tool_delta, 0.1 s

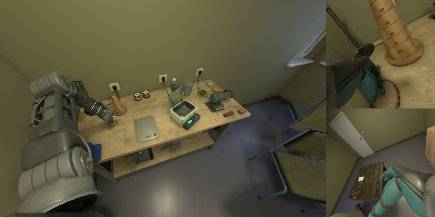R 444 235 -338, 75 50 42, 26 37 -89, 96, tips 15 -12 123, 21 106 124, 4 106 125, -13 107 122. L -451 765 568, -1 100 1, 68 1 -73, 0, tips 17 -37 106, 19 -52 108, 7 -44 65, -10 -42 58. Base. Head 57 47. Camera 761, 0 73 69, 100 0 0

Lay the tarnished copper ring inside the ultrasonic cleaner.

R500500500 L502502486501501500501t503487493i503512491m500500501r500500501 B500500500 E499500
